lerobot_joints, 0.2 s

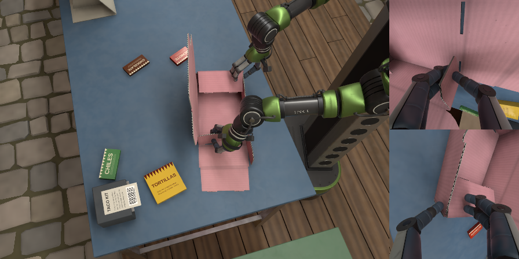R joints -36 -12 98 2 -98 11, 364 -27 85, 43 20 -88, 79 38 48, 38, tips 0 -28 145, 12 28 146, -12 25 146. L joints -1 -11 87 -28 -56 -70, 463 216 42, 41 -30 -86, 9 95 -30, 0, tips 0 4 143, 12 -10 148, -12 -9 146. Torso joints 807. Base. Camera 532 677 1105, 0 -43 -90, -100 -1 0
{"right_j1.pos": -35.9, "right_j2.pos": -11.7, "right_j3.pos": 98.2, "right_j4.pos": 1.8, "right_j5.pos": -97.7, "right_j6.pos": 10.5, "right_grip.pos": 30, "right_thumb_x.pos": 0.0, "right_thumb_y.pos": -28.5, "right_thumb_z.pos": 145.0, "right_index_x.pos": 11.5, "right_index_y.pos": 27.5, "right_index_z.pos": 146.1, "right_middle_x.pos": -11.5, "right_middle_y.pos": 24.9, "right_middle_z.pos": 145.7, "left_j1.pos": -1.0, "left_j2.pos": -11.4, "left_j3.pos": 87.5, "left_j4.pos": -27.6, "left_j5.pos": -56.0, "left_j6.pos": -69.7, "left_grip.pos": 0, "left_thumb_x.pos": 0.0, "left_thumb_y.pos": 3.9, "left_thumb_z.pos": 143.3, "left_index_x.pos": 11.5, "left_index_y.pos": -10.2, "left_index_z.pos": 147.7, "left_middle_x.pos": -11.5, "left_middle_y.pos": -9.0, "left_middle_z.pos": 145.8, "t1.pos": 806.7, "forward.pos": 0.0, "left.pos": 0.0, "turn_left.pos": 0.0}

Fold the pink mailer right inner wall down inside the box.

{"right_j1.pos": -35.5, "right_j2.pos": -11.3, "right_j3.pos": 97.4, "right_j4.pos": 1.9, "right_j5.pos": -97.7, "right_j6.pos": 10.2, "right_grip.pos": 31, "right_thumb_x.pos": 0.0, "right_thumb_y.pos": -30.2, "right_thumb_z.pos": 145.6, "right_index_x.pos": 11.5, "right_index_y.pos": 29.0, "right_index_z.pos": 146.9, "right_middle_x.pos": -11.5, "right_middle_y.pos": 24.6, "right_middle_z.pos": 146.5, "left_j1.pos": -1.0, "left_j2.pos": -11.1, "left_j3.pos": 86.8, "left_j4.pos": -27.4, "left_j5.pos": -56.2, "left_j6.pos": -70.1, "left_grip.pos": 0, "left_thumb_x.pos": 0.0, "left_thumb_y.pos": -6.3, "left_thumb_z.pos": 139.9, "left_index_x.pos": 11.5, "left_index_y.pos": 18.6, "left_index_z.pos": 129.7, "left_middle_x.pos": -11.5, "left_middle_y.pos": 7.3, "left_middle_z.pos": 137.8, "t1.pos": 806.1, "forward.pos": 0.1, "left.pos": 0.0, "turn_left.pos": 0.0}
